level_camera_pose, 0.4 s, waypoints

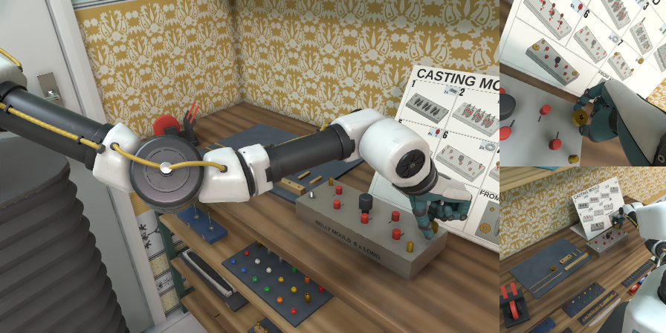R 270 458 561, 5 100 3, 89 -5 46, 5, tips 2 33 124, 27 63 126, 6 44 72, -10 40 66, -21 40 59. Base. Camera 522, -5 48 87, 99 10 0
R567614390505600503589495546005t500500500i500500500m500500500r500500500l500500500 B500500500

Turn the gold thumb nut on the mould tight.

R567615390505600503589495546000t514503499i489497498
